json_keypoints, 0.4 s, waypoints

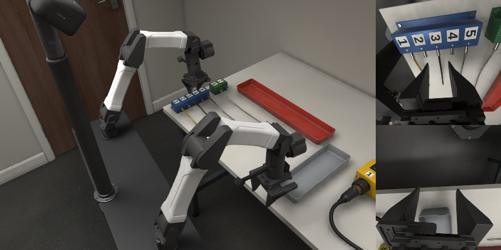R 398 -303 61, -2 0 -100, 2 100 0, 75. L 469 322 95, 0 -19 -98, 99 10 -2, 40. Camera -73 -933 1036, 28 71 -64, 89 -44 -10
{"right": {"points": [400.0, -303.0, 181.0, 396.4, -350.6, 61.1, 398.7, -255.7, 61.0]}, "left": {"points": [469.3, 344.4, 212.5, 498.8, 325.1, 93.9, 439.3, 319.1, 95.2]}}

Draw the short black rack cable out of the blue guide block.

{"left": {"points": [469.4, 343.3, 201.9, 499.7, 323.3, 83.7, 440.1, 316.7, 84.7]}}
